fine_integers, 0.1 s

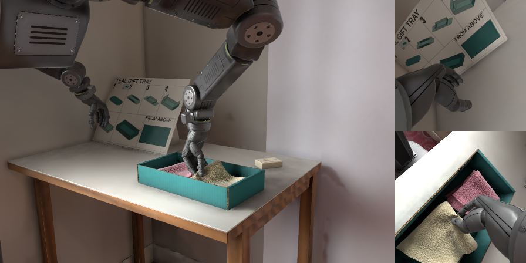R 431 -178 782, -7 -55 -83, 11 82 -56, 0, tips 21 37 103, 17 52 106, 1 44 103, -10 41 102, -23 43 92. L 526 317 853, -9 0 -100, -100 -4 9, 43, tips 12 -12 105, 18 -67 105, 3 -68 105, -11 -68 102, -24 -69 92. Base. Camera -332 -656 1082, 82 53 -20, 54 -84 -1
43117,-17808,78216,-1902,-29623,9001,0,2056,3700,10257,1750,5245,10614,105,4442,10310,-1038,4135,10240,-2281,4323,9172,52606,31719,85280,22180,-21334,-908,4308,1216,-1175,10469,1760,-6732,10540,320,-6754,10540,-1054,-6786,10198,-2356,-6929,9188,0,0,0

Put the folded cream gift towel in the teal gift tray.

43129,-17877,77966,-1921,-29611,9022,0,2024,7350,7461,1569,2222,9098,403,3542,9787,-1040,4199,10249,-2287,4364,9172,52611,31706,85281,22178,-21332,-903,4336,1228,-1197,10468,1755,-6693,10531,324,-6718,10540,-1040,-6768,10202,-2345,-6927,9189,1,14,-3
